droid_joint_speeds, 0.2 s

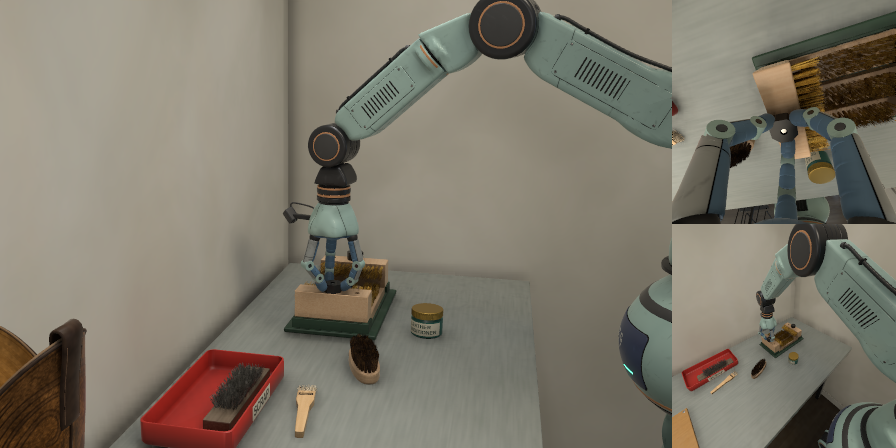R joints 11 51 77 2 48 125, 592 -117 96, 0 1 -100, -74 -67 0, 25, tips 0 -20 145, 19 4 145, -15 15 146. Torso joints 318. Base. Camera 357 1185 529, 17 -96 -24, -98 -18 1

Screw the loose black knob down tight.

[-0.02, -0.01, 0.01, -0.06, -0.01, 0.06, 0.84, -0.008, -0.091, 0.040, 0.151, 0.011, 0.075, -0.091, 0.126, 0.080, -0.001, 0.000, 0.000, 0.00]
